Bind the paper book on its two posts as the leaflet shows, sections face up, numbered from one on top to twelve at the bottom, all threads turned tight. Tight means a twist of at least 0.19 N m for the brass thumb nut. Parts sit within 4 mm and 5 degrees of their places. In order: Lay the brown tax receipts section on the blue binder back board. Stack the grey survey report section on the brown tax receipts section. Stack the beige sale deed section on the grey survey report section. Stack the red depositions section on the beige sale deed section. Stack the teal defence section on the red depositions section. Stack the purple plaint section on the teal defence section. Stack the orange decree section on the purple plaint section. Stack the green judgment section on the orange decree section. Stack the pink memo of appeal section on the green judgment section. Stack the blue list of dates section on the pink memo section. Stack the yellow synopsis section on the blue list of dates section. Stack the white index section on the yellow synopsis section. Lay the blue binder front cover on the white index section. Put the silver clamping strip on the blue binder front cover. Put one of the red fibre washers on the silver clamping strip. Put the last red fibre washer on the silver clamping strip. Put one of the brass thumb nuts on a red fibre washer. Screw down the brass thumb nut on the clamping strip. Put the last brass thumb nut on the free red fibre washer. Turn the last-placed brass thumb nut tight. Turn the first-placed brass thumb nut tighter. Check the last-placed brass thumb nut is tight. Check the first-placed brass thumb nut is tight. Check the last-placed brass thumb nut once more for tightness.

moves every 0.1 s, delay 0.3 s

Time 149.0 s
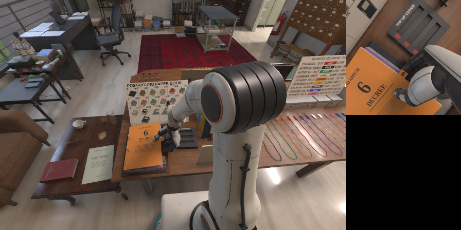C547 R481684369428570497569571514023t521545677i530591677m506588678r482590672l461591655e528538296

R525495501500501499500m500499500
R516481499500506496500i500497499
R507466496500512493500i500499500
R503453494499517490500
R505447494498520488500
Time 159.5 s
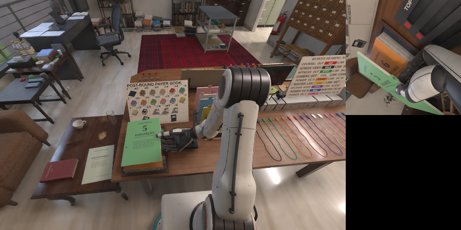C547 R482676370401490494489599509001t521554677i529576678m506575677r482572672l461574655e545555324

R500500499
hold
hold
hold
R499499498501499493500t500516495i500492497m500499499r500499499
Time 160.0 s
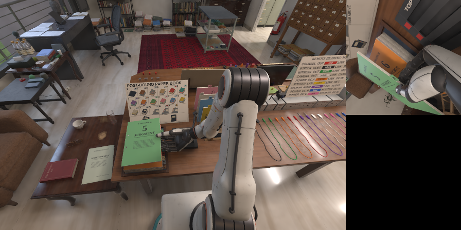C547 R482676370401490494489599509001t521554677i529576678m506575677r482572672l461574655e545556325

R498500498501499486500t499500500i500499500m500499500r500499500
R498499498501500483500t500499500i500501500m500501500r500501500l500501500
R498500498502500483500t500501500
R497500499502500483500t500500499i500500499r500501500l500502500
R496500499501500482500t500501500l500501500
R496500498501500482500t500495499i500506500m500506500r500505500l500507500
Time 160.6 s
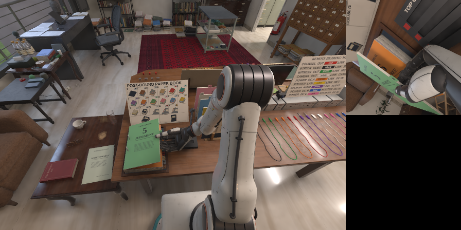C547 R481678370401507493507599510004t521552677i529578679m506576678r482572673l461575655e541549317

R496501498502500482500t500497500i500505500r500510501l500507500
R495502498502500482500t500493500i500510500m500511500r499519501l500508500
R495502498501500482500t500499500i500505499m500505500r501509499l500507500
R495501498501500482500t501497500i500506499m500505500r501504499l499507500
R495500499502499483500i500501500m500503501l500505500
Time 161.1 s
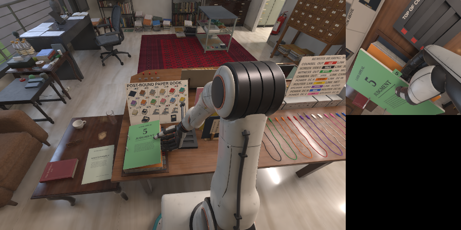C547 R480680370408540494539591514012t521549677i529583678m506581677r482579673l461581655e534541304

R495499499502499483500t500498500m500503501l500505500
R497498499501500483500i501498500m500500501
R508498500501501489500i501497500m500499500l500501500
R519499502i501497500l500499500
R526499502i500497500
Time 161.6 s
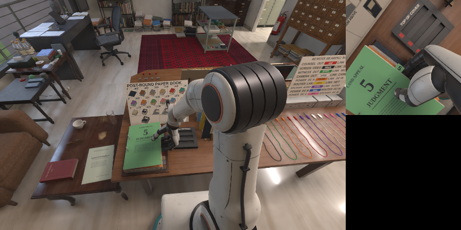C547 R479682370426567496566573517023t522545677i529591678m506589678r482589673l461592655e527538296

R526495503500498500500l500499500
R521480507500493496500
R516465512501488493500i500501500
R517453519502483490500
R521447523503480488500m500499500r500499500l500499500
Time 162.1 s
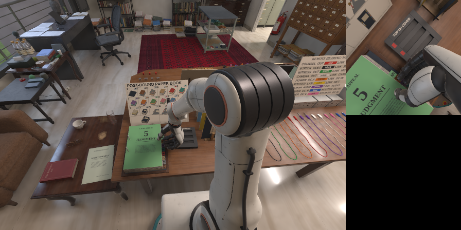C547 R488681371433574496572567518022t521545677i530587678m506589678r482589673l461592655e529537294

R526448528504479488500
R529454531504479489500
R534459534505479490500
R537465536506479490500
R541471538508479490500
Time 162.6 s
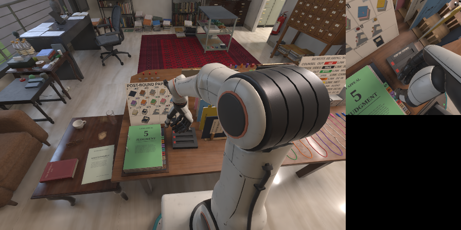C547 R501658381451585482574552543022t521545677i530588678m506588678r482588673l461591655e532535287

R542476539509479491500t500501500i500499500
R544480539509479492500
R544482539510480492500
R545482539511480493500
R545482539512480494500
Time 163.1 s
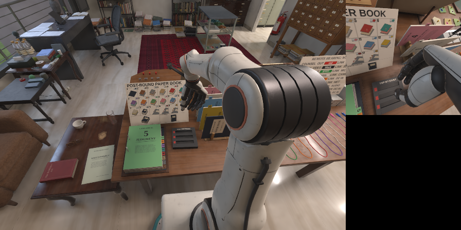C547 R523640401476595478557532575021t521545677i530588678m506588678r482588672l461591655e535536290

R545483538513480495500
R546484539513480496500
R544489537513481497500
R541494535512483498500
R540500535512484498500
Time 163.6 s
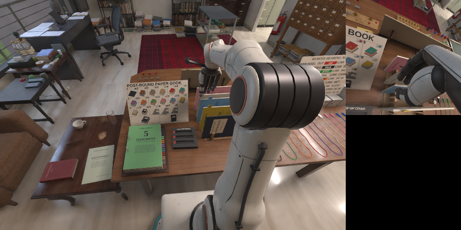C547 R548631423494599490526512596020t521546677i530587678m506588678r482588672l461591655e540538296

R539506536512484499500
R537511535510487500500
R530515530507492501500
R521515523
R513511515
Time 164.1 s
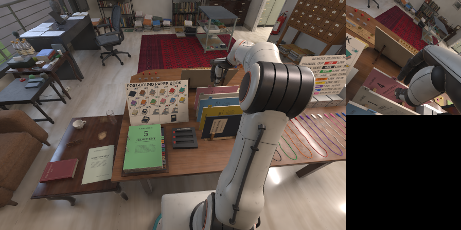C547 R570630444499600508492492599020t521546677i530587678m506588678r482588672l461591655e551545309

R505506507
R501502502
hold
hold
hold
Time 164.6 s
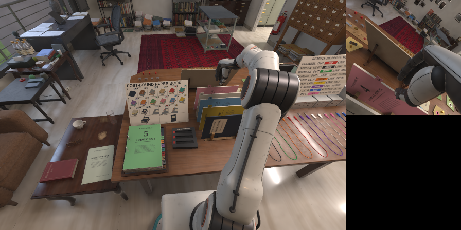C547 R581636455497599513485487598020t521546677i530587678m506588678r482588672l461591655e558554320

hold
R499509500
R499520500
R499524500
R499520500
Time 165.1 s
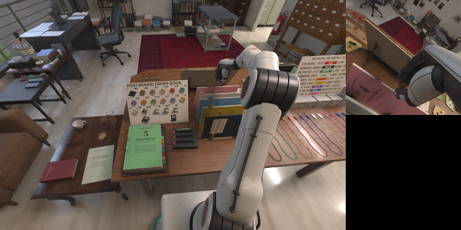C547 R581637456497599514485486598020t521546677i530587678m506588678r482588672l461591655e558554320

R500519499
R500519498
R500511499
hold
hold
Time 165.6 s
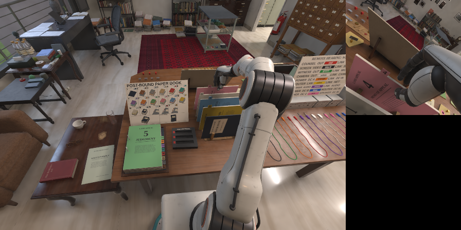C547 R581649456497599513485486598020t521546677i530587678m506588678r482588672l461591655e559557323

R499499498t500503500i500497500m500497500r500498500l500498500
Rt500505500i500495500m500495500r500495500l500495500
Ri500495500m500495500
Rt500505500i500494500m500495500r500495500l500495500
Rt500504500i500494500m500495500r500495500l500495500
R500499499t500504500i500494500m500495500r500495500l500495500
